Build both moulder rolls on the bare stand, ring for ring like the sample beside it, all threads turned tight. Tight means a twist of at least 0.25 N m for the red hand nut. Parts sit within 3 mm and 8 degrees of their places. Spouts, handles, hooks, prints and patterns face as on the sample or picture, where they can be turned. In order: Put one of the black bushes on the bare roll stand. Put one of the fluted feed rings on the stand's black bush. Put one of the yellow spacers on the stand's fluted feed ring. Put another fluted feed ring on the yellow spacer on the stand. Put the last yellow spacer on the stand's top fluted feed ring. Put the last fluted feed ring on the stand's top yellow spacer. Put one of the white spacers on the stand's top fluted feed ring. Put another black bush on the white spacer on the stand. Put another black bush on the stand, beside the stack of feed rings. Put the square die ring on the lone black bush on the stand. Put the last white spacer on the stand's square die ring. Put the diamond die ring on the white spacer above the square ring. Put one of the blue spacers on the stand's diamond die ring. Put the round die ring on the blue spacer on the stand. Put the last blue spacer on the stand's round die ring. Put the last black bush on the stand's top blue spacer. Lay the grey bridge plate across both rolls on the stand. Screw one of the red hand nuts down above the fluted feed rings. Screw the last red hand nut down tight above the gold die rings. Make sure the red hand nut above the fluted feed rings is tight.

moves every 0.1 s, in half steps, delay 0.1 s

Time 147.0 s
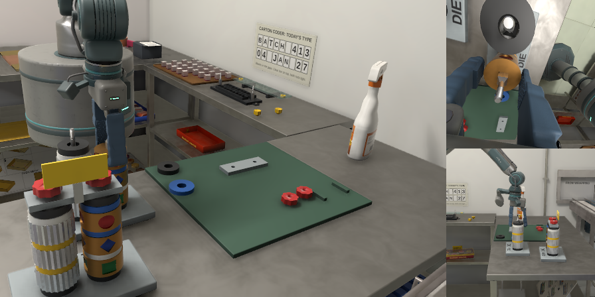C524 R447589431494599509448490585064e425462493

R509484514
R524478522
R547474534
R566476546
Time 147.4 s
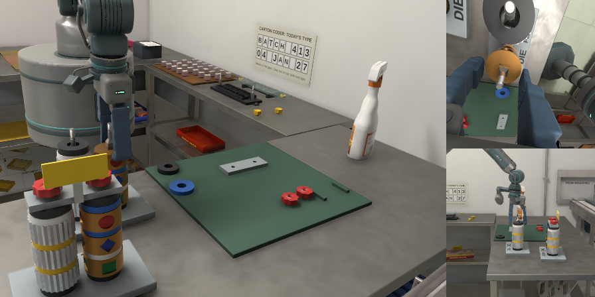C524 R451586434494599508449490585064e427460496

R576494554
R577518555500500500496
R569548553
R565564548
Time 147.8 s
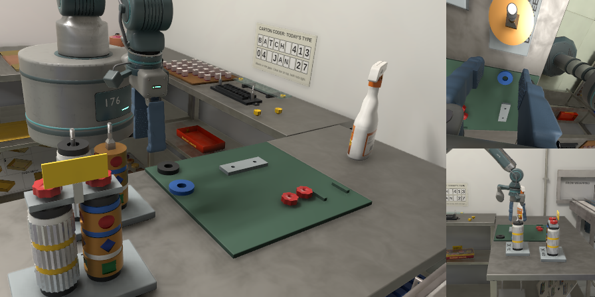C524 R466589444494599508448490585061e436460500

R557570546501498498500
R554568542
R542558536
R531546526
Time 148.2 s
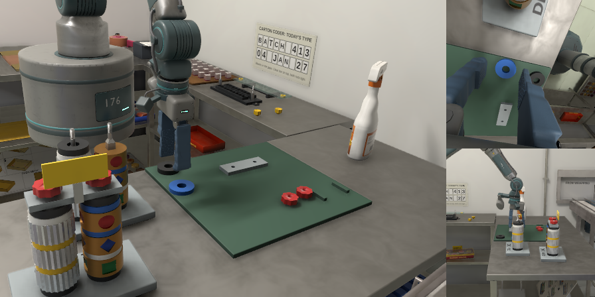C524 R477603452494599509448489584060e445468499

R517528514
R507516508
R503504504
R501500503500500500500
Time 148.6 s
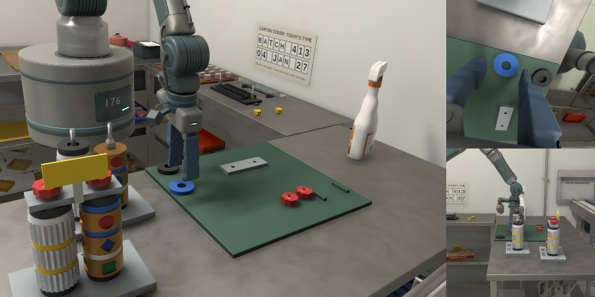C524 R480608454494599509448490585060e447470498

hold
hold
hold
R498516504
R498534504
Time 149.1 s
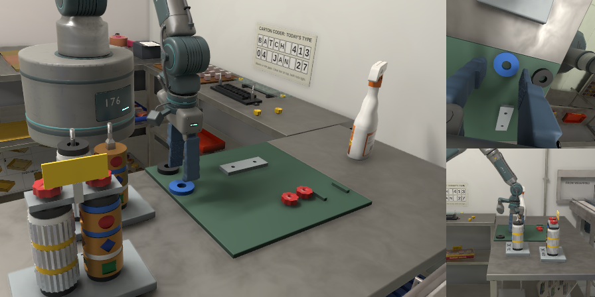C524 R480608454494599509448489585060e448471498

R500542504
R501532503
R499524502
R499518502
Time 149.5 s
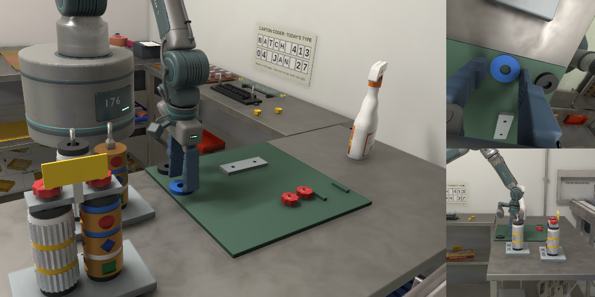C524 R480616454494599509448489585060e450476496

R499512502
R500506504
hold
hold
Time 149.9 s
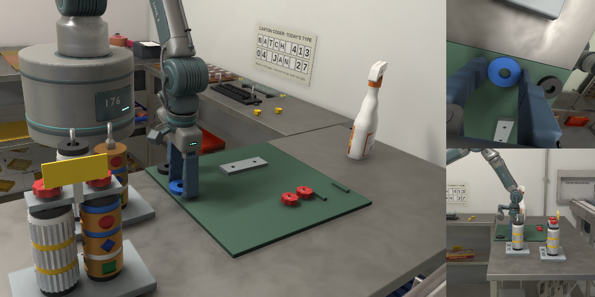C524 R480618454494599509448489585060e450477495

R499498502
R499498502502500501481
hold
hold
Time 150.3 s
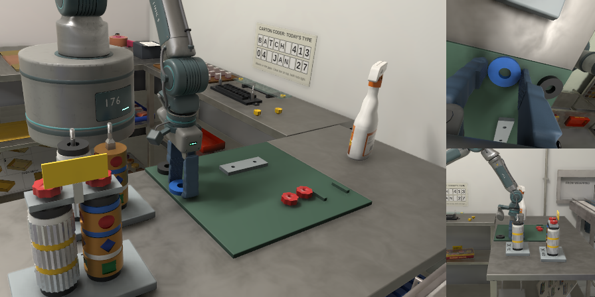C524 R480618454494599509448489585055e450478495

R497500505500500500500
hold
hold
hold
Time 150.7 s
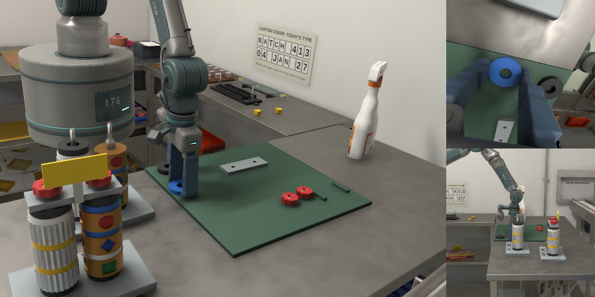C524 R480618454494599508448490585055e450477495

R498480504
R496456503
R491422495
R481402490
R468392478
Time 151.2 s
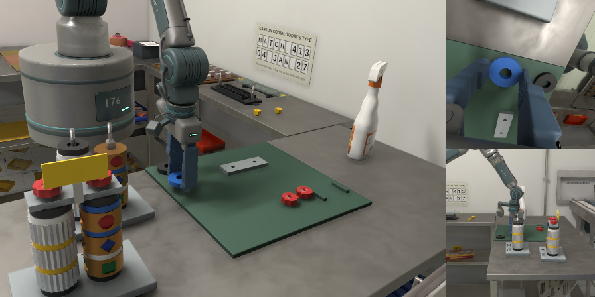C524 R479608453494599509448489585055e446469499

R459394471
R452398467
R448400465
R445402463
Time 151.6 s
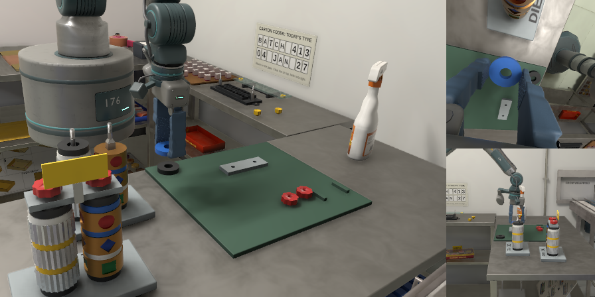C524 R469585446494599509448489585055e436458502

R440408459
R433422452
R426438447
R429462450498500499500
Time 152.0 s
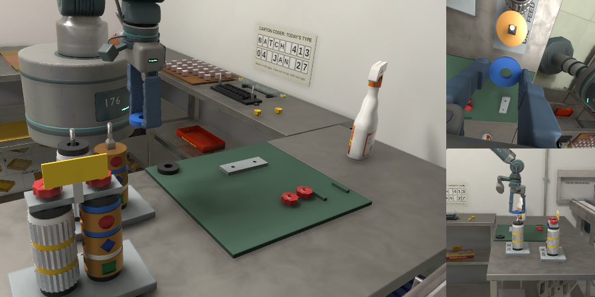C524 R458571438494599509448489585055e427453503

R442482460
R464500478
R482508490499500502500
hold
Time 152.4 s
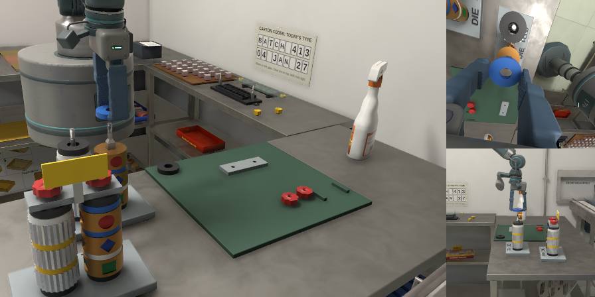C524 R448568430495599509448490585055e423454501

hold
hold
R498518504
R499538502
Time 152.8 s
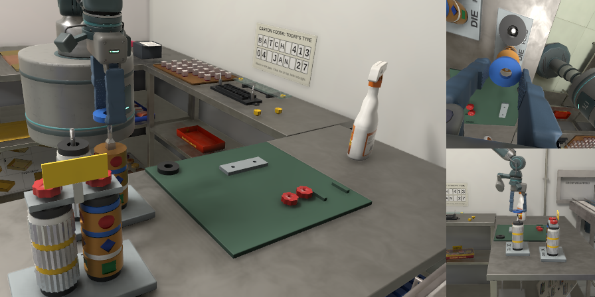C524 R447569430494599509448490585055e423454500

R499560502
R499564502
R498554504
R498532504
